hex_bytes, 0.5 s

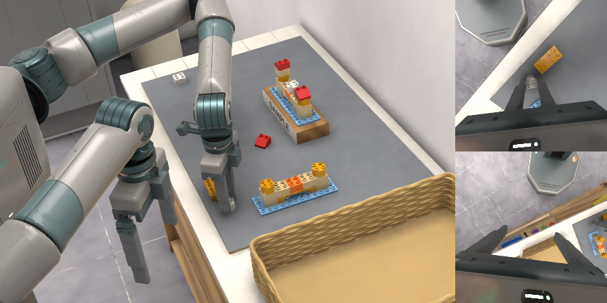R -234 892 914, 0 100 0, 27 0 96, 128. L -146 1164 1314, 0 100 0, 31 0 95, 30. Base. Camera 1931, -8 61 79, 99 13 0

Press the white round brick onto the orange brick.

80080080080080080000074F8574F3805806634FFF800800800
